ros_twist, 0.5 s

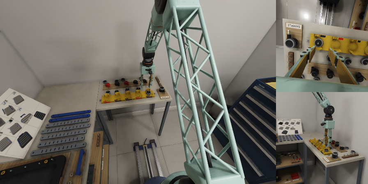R 864 -25 100, 0 0 -100, 0 100 0, 61. Base. Camera 61 195 781, 73 -13 -68, -17 -99 0

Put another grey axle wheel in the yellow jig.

twist: {linear: {x: 0.117, y: 0.111, z: -0.029}, angular: {x: 0.00, y: 0.00, z: 0.00}}
gripper: {position: 0.061}
cmd_vel: {linear: {x: 0.000, y: 0.000}, angular: {z: 0.000}}
